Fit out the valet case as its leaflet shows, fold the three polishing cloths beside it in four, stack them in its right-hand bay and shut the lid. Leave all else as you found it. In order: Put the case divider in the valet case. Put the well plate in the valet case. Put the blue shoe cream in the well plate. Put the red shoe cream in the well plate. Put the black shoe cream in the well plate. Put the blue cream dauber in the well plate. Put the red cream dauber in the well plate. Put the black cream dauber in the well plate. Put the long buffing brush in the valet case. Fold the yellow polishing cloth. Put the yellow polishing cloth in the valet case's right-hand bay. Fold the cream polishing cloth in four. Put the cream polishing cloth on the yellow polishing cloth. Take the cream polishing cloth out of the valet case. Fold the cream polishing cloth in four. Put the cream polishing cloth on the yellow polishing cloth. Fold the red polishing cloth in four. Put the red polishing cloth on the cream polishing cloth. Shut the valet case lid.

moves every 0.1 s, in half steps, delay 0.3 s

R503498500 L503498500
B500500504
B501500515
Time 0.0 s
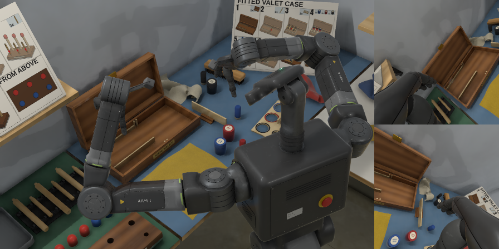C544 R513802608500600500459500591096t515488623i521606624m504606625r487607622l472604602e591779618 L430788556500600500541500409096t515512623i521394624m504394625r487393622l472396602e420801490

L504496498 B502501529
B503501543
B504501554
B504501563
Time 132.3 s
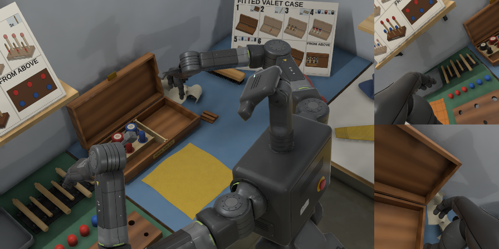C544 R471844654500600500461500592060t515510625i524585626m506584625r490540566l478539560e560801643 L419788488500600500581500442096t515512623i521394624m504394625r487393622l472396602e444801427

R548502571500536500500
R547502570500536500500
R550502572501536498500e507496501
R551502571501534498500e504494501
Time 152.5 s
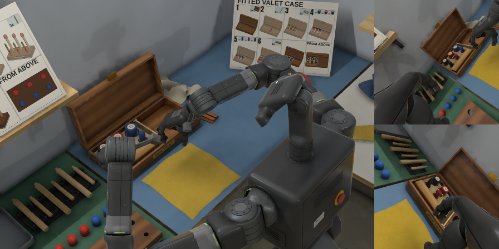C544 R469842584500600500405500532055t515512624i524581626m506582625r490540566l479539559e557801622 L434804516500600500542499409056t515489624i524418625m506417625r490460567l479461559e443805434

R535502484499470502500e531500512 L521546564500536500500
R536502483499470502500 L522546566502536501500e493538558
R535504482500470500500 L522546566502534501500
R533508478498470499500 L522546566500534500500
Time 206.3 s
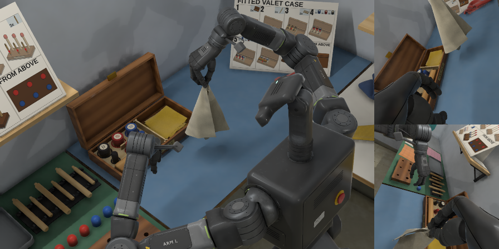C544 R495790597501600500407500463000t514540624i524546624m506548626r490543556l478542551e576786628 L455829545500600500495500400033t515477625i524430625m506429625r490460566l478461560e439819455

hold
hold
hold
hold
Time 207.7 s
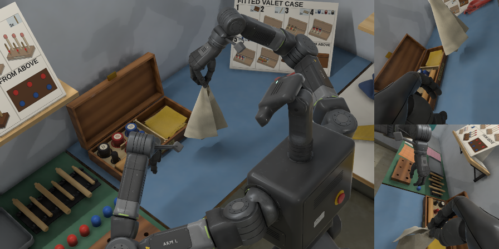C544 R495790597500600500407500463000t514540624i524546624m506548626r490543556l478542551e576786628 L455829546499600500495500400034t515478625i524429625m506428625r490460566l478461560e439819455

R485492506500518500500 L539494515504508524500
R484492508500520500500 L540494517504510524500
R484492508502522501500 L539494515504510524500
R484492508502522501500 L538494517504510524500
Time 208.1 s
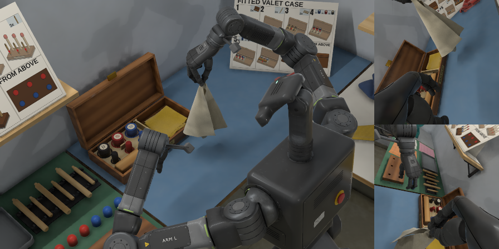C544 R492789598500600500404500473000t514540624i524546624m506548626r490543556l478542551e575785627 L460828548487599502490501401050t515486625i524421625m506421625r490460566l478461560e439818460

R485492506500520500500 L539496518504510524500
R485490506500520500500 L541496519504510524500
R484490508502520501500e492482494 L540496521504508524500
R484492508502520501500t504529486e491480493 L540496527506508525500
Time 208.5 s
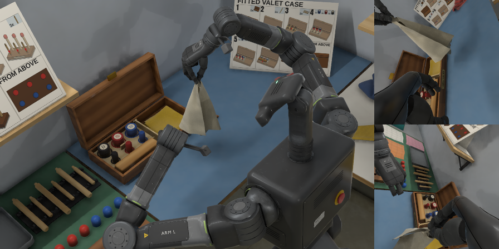C544 R488788600500600500401500488000t515540624i524546624m506548626r490543556l478542551e573782626 L467827552470595507483502401050t515486625i524421625m506421625r490460566l478461560e438817468

R484492508500520500500 L541498529506510525500
R485492506500520500500 L542500533507510523500
R486492504502518501500 L543502536507508523500
R490492503502514501500 L542502541507508523500
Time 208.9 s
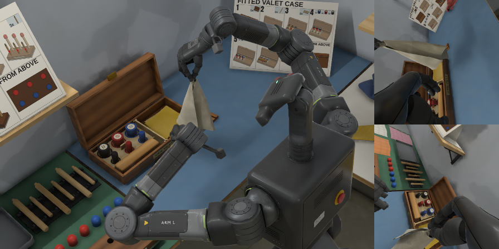C544 R484786602500600500400500503000t515540624i524547624m506548626r490543556l478542551e571779625 L474827557455588512476501403050t515486625i524421625m506421625r490460566l478461560e439815479

R493494502500508500500 L544502545507510523500
R497496500500504500500 L544504547508510522500
L544504547508508522500
L544504550510508523500
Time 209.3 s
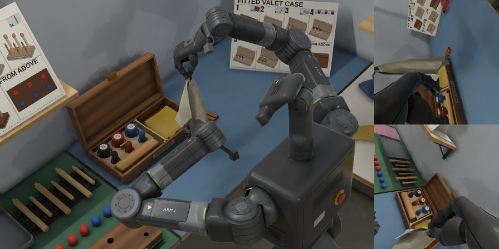C544 R481785603500600500401500515000t515540624i524547625m506548626r490543556l478542551e569777623 L482827565441579519470501405050t515486625i524421625m506421625r490460566l478461560e442814493

L544504550510510523500
L539504544508508522500
L534502537508508519500
L528502529506506515500
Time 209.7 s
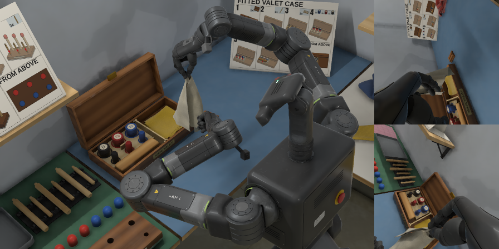C544 R481785603500600500401500517000t515540624i524547625m506548626r490543556l478542551e568776623 L491828576431567527464501407050t515486625i524421625m506421625r490460566l478461560e448813507

L520500520504504511500e515490522
L511500509e504490511
L504498501502502501500e500496503
hold
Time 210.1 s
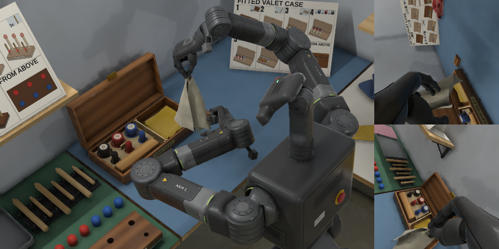C544 R481785603500600500401500517000t515540624i524547625m506548626r490543556l478542551e568776623 L498828585424555534459500409050t515486625i524421625m506421625r490460566l478461560e454812516

hold
L500498497
hold
hold
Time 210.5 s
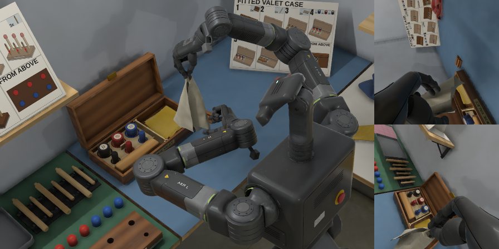C544 R481785603500600500401500517000t515540624i524547625m506548626r490543556l478542551e568777623 L499828587423553536458500409050t515486625i524421625m506421625r490460566l478461560e455811518

R499498494
L498500496
hold
L500498497
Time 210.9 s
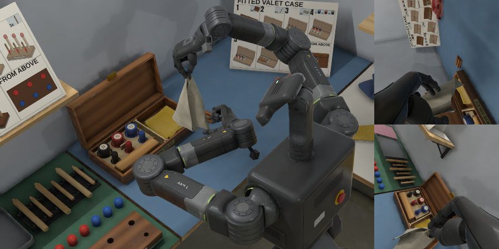C544 R481785603500600500401500517000t515540624i524547625m506548626r490543556l478542551e568776623 L499828587423553536458500409050t515486625i524421625m506421625r490460566l478461560e455811518

hold
hold
hold
hold
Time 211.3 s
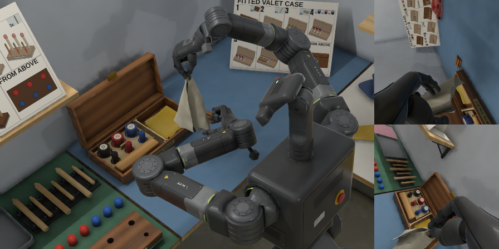C544 R481785603500600500401500517000t515540624i524547625m506548626r490543556l478542551e568776623 L499829587423553536458500409050t515486625i524421625m506421625r490460566l478461560e455811518

hold
hold
hold
hold
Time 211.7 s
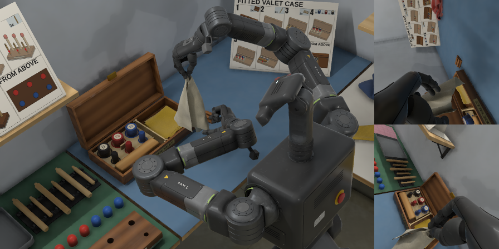C544 R481785603500600500401500517000t515540624i524547625m506548626r490543556l478542551e568776623 L499828587423553536458500409050t515486625i524421625m506421625r490460566l478461560e455811518

hold
hold
hold
hold
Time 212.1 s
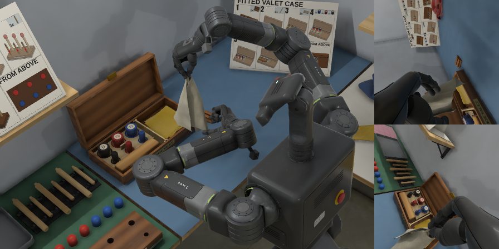C544 R481785603500600500401500517000t515540624i524547625m506548626r490543556l478542551e568776623 L499828587423553536458500409050t515486625i524421625m506421625r490460566l478461560e455811518

hold
hold
hold
hold
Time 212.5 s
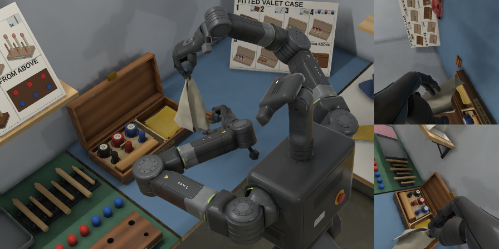C544 R481785603500600500401500517000t515540624i524547625m506548626r490543556l478542551e568776623 L499828587423553536458500409050t515486625i524421625m506421625r490460566l478461560e455811518

hold
hold
hold
hold
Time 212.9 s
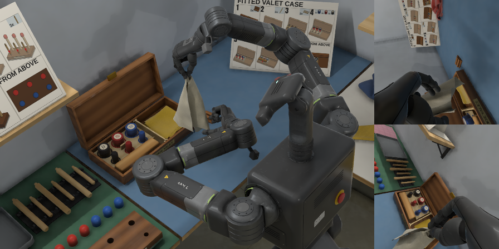C544 R481785603500600500401500517000t515540624i524547625m506548626r490543556l478542551e568776623 L499828587423553536458500409050t515486625i524421625m506421625r490460566l478461560e455811518

L496498499t500495500i500505500m500505500
L490500500t500491499i500504500m500503499l500500499
L482500504t500497500i500502500m500502500l501500500
L478502506t500497500i500502500m500502500
L474502507t500490498i499506499m500506499r500499498l500500498
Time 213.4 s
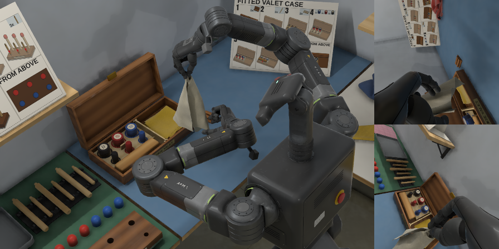C544 R481785603500600500401500517000t515540624i524547625m506548626r490543556l478542551e568776623 L498828587423553536458500409045t515483625i524423625m506423625r490460566l478461560e455811517

L471502508t500499500i500501500m500501500r499500500l500501500
L470502509t500503500r500500501l500500501
L470502509m500498501l500500501
L471504508
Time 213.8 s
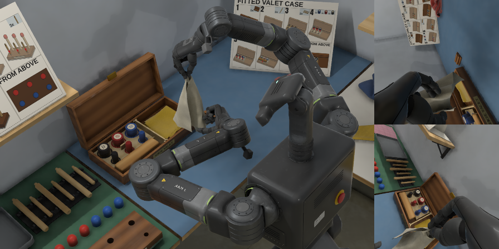C544 R481785603500600500401500517000t515540624i524547625m506548626r490543556l478542551e568776623 L493829589423553536458500409032t515475623i523428625m506427624r490460565l479461559e452811514

L471506508
L473510509
L475514509
R501498498 L478514508
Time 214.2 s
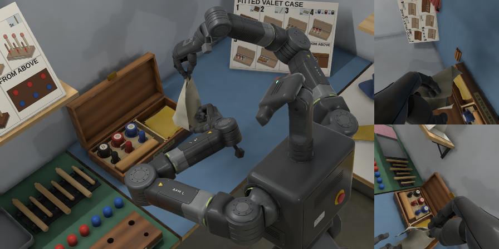C544 R481785603500600500401500517000t515540624i524547625m506548626r490543556l478542551e568776623 L487830591423553536458500409040t515480624i524426625m506425625r490460566l479461560e450812510

L479512507
L485508506
L489506504
L494502501
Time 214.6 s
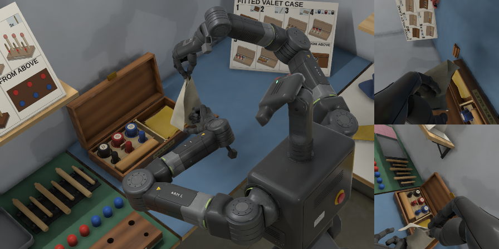C544 R481785603500600500401500517000t515540624i524547625m506548626r490543556l478542551e568776623 L482833593423553536458500409040t515480624i524426625m506426625r490460566l478461560e448814507

hold
hold
hold
hold
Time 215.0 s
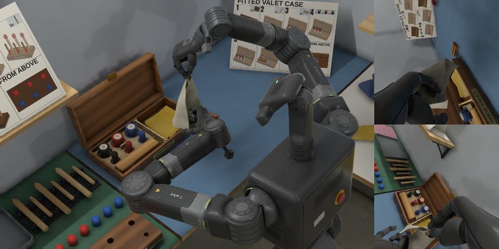C544 R481785603500600500401500517000t515540624i524547625m506548626r490543556l478542551e568776623 L480835594423553536458500409040t515480624i524426625m506426625r490460566l478461560e447815505

hold
hold
hold
hold
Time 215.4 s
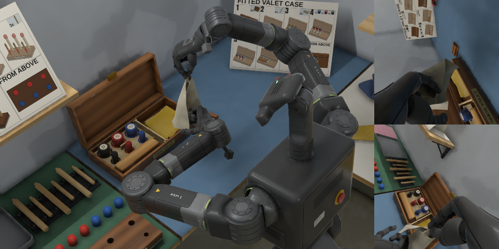C544 R481785603500600500401500517000t515540624i524547625m506548626r490543556l478542551e568776623 L480835594423553536458500409040t515480624i524426625m506426625r490460566l478461560e447815505

hold
hold
Lt500495500i500505500m500505500
hold
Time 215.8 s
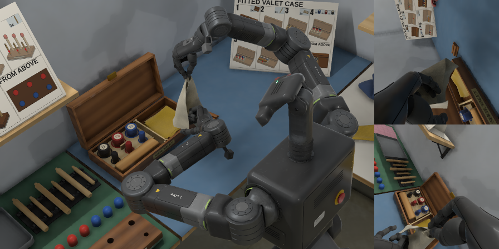C544 R481785603500600500401500517000t515540624i524547625m506548626r490543556l478542551e568776623 L480835594423553536458500409040t515480624i524426625m506426625r490460566l478461560e447815505

Li500505500m500505500
Lt500497500i500505500m500505500
Lt500497500i500505500m500505500
Li500505500m500505500
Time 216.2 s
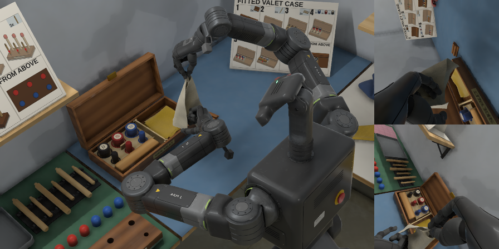C544 R481785603500600500401500517000t515540624i524547625m506548626r490543556l478542551e568776623 L480835594423553536458500409031t515476624i524430625m506430625r490460566l478461560e447815505

Lt500497500i500505500m500505500
Lt500497500i500505500m500505500
Lt500497500i500505500m500505500
Lt499496500i500505500m500505500
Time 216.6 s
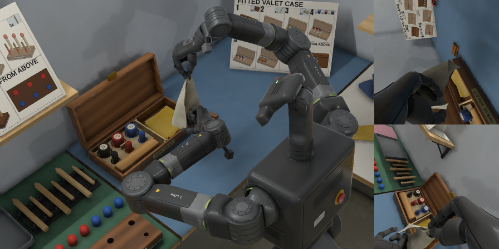C544 R481785603500600500401500517000t515540624i524547625m506548626r490543556l478542551e568776623 L480835594423553536458500409022t515473624i524436625m506436625r490460566l478461560e447815505

Lt499496500i500506500m500505500
Lt500496500i500506500m500505500
Lt500496500i500506500m500505500
Lt500496500i500506499m500506499
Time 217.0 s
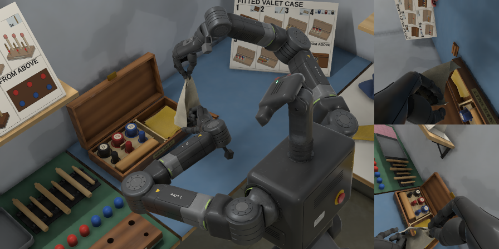C544 R481785603500600500401500517000t515540624i524547625m506548626r490543556l478542551e568776623 L480835594423553536458500409012t515469624i524442626m506442626r490460566l478461560e447815505

Lt500496500i500506499m500506500
Lt500496500i500505499m500505500
Lt500495500m500504500
Lt500493500
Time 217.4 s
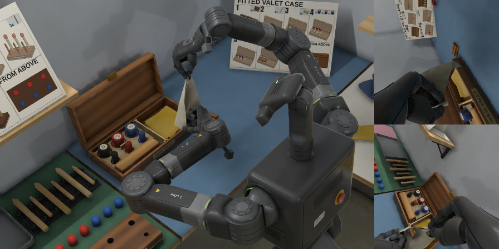C544 R481785603500600500401500517000t515540624i524547625m506548626r490543556l478542551e568776623 L480835594423553536458500409001t515465624i524449625m506449625r490460566l478461560e447815505

Lt500492497i498504498m500505497
Lt502480493i496509496m499511494r500500497l500500498
Lt503470487i494514494m498515491l501500497
Lt503467486i494515493m496516491r500500497
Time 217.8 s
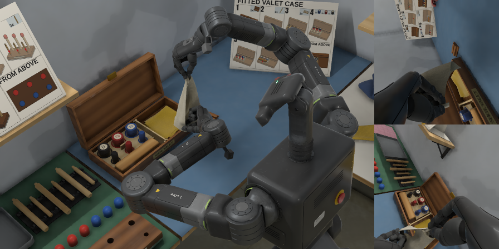C544 R481785603500600500401500517000t515540624i524547625m506548626r490543556l478542551e568776623 L480835594423553536458500409000t515465626i525451625m507450627r490460566l478461560e447815505

Lr500500497l501499497
Lr500500497
L501498498m497516490r500500497l500500498
Li493513494r500500497l500500498
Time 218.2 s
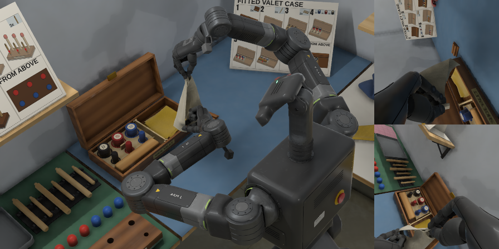C544 R481785603500600500401500517000t515540624i524547625m506548626r490543556l478542551e568776623 L480835594423553536458500409000t516464625i526453625m507451627r490460563l479461557e447815505

Ll500500498
Li494514493r500499497l500499498
Li496516493l500499498
hold
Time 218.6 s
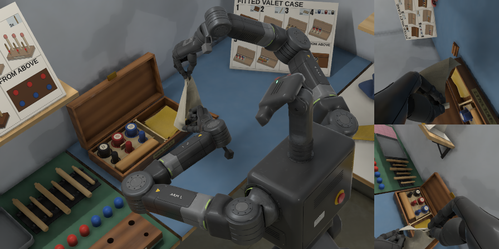C544 R481785603500600500401500517000t515540624i524547625m506548626r490543556l478542551e568776623 L480835594423553536458500409000t515464625i524451625m507452626r491460559l479460554e447815505

Lr499499499l500499499
hold
Lr499498499
hold
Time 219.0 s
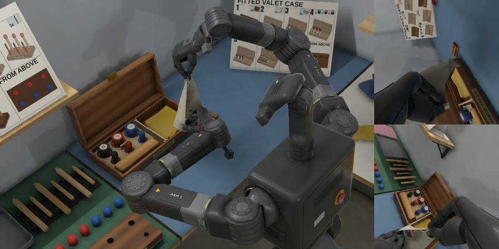C544 R481785603500600500401500517000t515540624i524547625m506548626r490543556l478542551e568776623 L480835594423553536458500409000t515464625i524452625m507451626r491459557l478459552e447815505

hold
hold
hold
hold
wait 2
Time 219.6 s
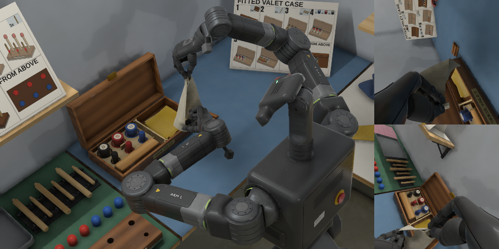C544 R481785603500600500401500517000t515540624i524547625m506548626r490543556l478542551e568776623 L480835594423553536458500409000t515464625i525452625m507451626r490457556l478458551e447815505

hold
hold
hold
hold
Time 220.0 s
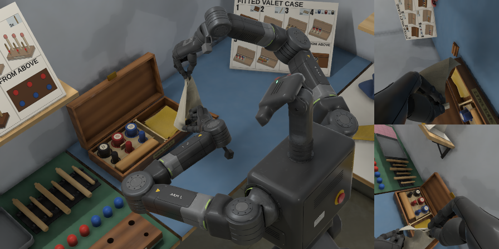C544 R481785603500600500401500517000t515540624i524547625m506548626r490543556l478542551e568776623 L480835594423553536458500409000t515464625i525452625m507451626r490457556l478458551e447815505

hold
hold
hold
hold
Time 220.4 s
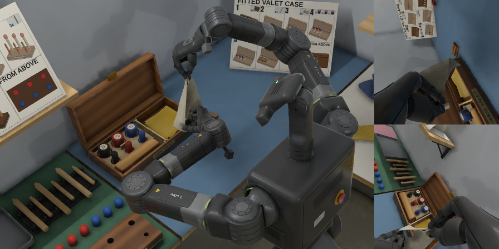C544 R481785603500600500401500517000t515540624i524547625m506548626r490543556l478542551e568776623 L480835594423553536458500409000t515464625i525452625m507451626r490457556l478458551e447815505

hold
hold
hold
hold
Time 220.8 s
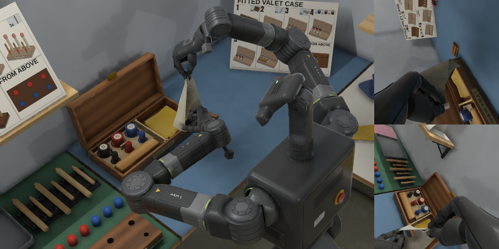C544 R481785603500600500401500517000t515540624i524547625m506548626r490543556l478542551e568776623 L480835594423553536458500409000t515464625i525452625m507451626r490457556l478458551e447815505

hold
hold
hold
hold
hold
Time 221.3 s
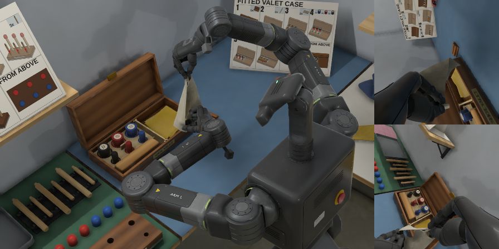C544 R481785603500600500401500517000t515540624i524547625m506548626r490543556l478542551e568776623 L480835594423553536458500409000t515464625i525452625m507451626r490457556l478458551e447815505

hold
hold
hold
hold
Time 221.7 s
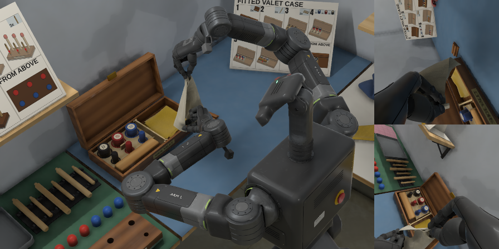C544 R481785603500600500401500517000t515540624i524547625m506548626r490543556l478542551e568776623 L480835594423553536458500409000t515464625i525452625m507451626r490457556l478458551e447815505

hold
hold
hold
hold
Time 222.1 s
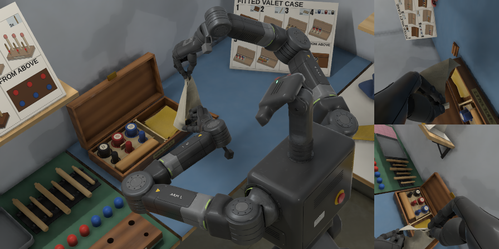C544 R481785603500600500401500517000t515540624i524547625m506548626r490543556l478542551e568776623 L480835594423553536458500409000t515464625i525452625m507451626r490457556l478458551e447815505

hold
hold
Li494514493
hold
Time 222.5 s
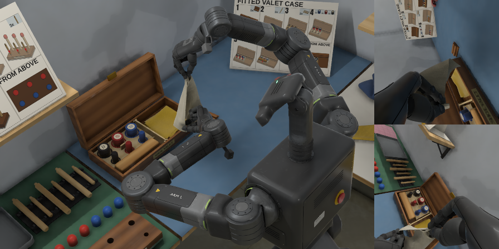C544 R481785603500600500401500517000t515540624i524547625m506548626r490543556l478542551e568776623 L480835594423553536458500409000t515464625i525452625m507451626r490457556l478458551e447815505

hold
R501498498500498500500 L508494493498500499500e499490502
R503498500500494500500 L516492490498502496500
R503498502500490500500 L524488486495504493500
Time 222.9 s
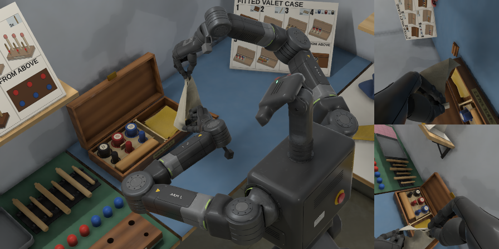C544 R481785603500600500401500517000t515540624i524547625m506548626r490543556l478542551e568776623 L480835594423553536458500409000t515464625i525452625m507451627r490457556l478458551e447815505

R503498502500486500500 L529484482493504489500
R502498504500484500500 L533478480493504489500
R503498505500482500500 L536478480491506488500
R503500505500482500500 L536476480491506488500
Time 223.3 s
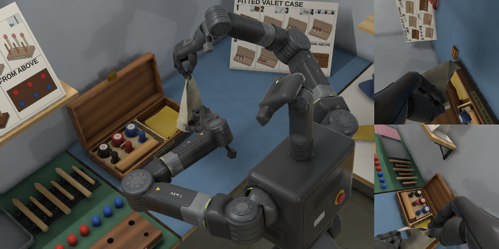C544 R481785604500600500401500512000t515540624i524547625m506548626r490543556l478542551e568777623 L483834593426557536456499410000t515464625i525451625m507451627r490457556l478458551e447813506

R503502505500480500500 L535474482491506485500
R505502504500480500500 L534476483491504485500
R505502504500482500500 L534476483491504488500
R503502505500482500500 L534476483491506488500
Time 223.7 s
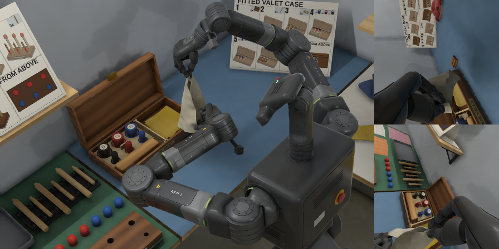C544 R481786605500600500400500499000t515540624i524547624m506548626r490543556l478542551e569779624 L491829589432565535453498412000t516464625i525451625m507451627r490457556l478458551e448811508

R503504505500480500500 L534476483491506488500
R502506504500480500500 L532478485491506488500
R503506502500480500500 L531476486491506485500
R503508502500482500500 L530476488491506485500
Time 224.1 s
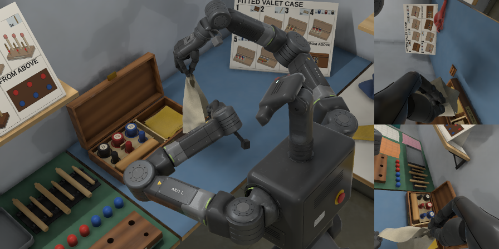C544 R482786607500600500401500485000t515540624i524547624m506548626r490543556l478542551e569781624 L498825586440573533449497414000t516464625i525451625m507451627r490457556l478458551e449808511

R503510505500482500500 L530478488491504488500
R503510505500480500500e499508502 L529478489491504488500
R503512505500480500500e502506501 L527476491493506487500e505486509
R503514505500482500500 L525476491493506487500
